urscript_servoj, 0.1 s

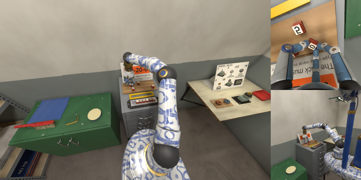R joints 22 54 59 70 -45 79 -9, 620 82 37, 0 1 -100, 74 68 1, 18, tips 0 -29 147, 9 6 147, -9 6 147. Torso joints 591. Base. Head -10 48. Camera 18 137 604, 66 -12 -74, -18 -98 0
servoj([0.3797, 0.9429, 1.0309, 1.2181, -0.7800, 1.3747, -0.1616])
rq_move(223)
set_thumb([0.000, -0.029, 0.147])
set_index([0.009, 0.006, 0.147])
set_middle([-0.009, 0.006, 0.147])
set_torso([0.591])
set_base([0.000, 0.000, 0.0000])
set_head([-0.1799, 0.8300])

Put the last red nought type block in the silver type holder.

rq_move(252)
set_thumb([0.000, -0.022, 0.146])
set_index([0.007, 0.004, 0.147])
set_middle([-0.006, 0.003, 0.146])
